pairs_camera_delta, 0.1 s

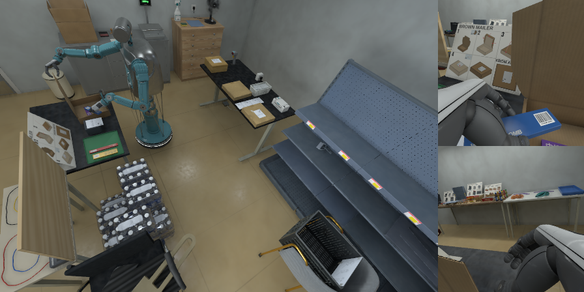R -1457 -625 1572, 26 96 14, -87 30 -40, 30, tips 15 24 124, 21 69 125, 4 69 125. L -1127 -323 1590, -75 20 63, 34 -71 62, 22, tips 16 -21 124, 15 -71 125, 7 -45 63. Base. Camera 2104, 16 -60 -78

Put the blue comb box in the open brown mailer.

R: position x=+0 y=+0 z=+0 grip=-1 thumb thumb_x=+0 thumb_y=+0 thumb_z=+0 middle middle_x=+0 middle_y=+0 middle_z=+0 | L: position x=-31 y=-40 z=+41 rotation rx=-1.9 ry=+7.0 rz=+8.6 grip=-15 thumb thumb_x=+1 thumb_y=-10 thumb_z=-2 index index_x=+1 index_y=+8 index_z=-1 middle middle_x=+0 middle_y=+0 middle_z=+0 | base forward=+0 left=+0 turn_left=+0.0
